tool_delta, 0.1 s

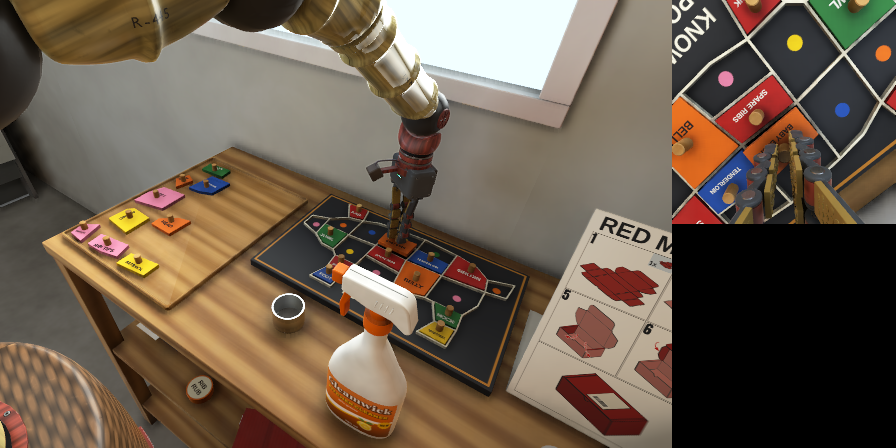R 172 531 639, 1 100 0, -30 0 96, 10. Base. Camera 1450, 4 63 78, 100 -6 0

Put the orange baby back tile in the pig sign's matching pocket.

R500501501499501501490 B500500500
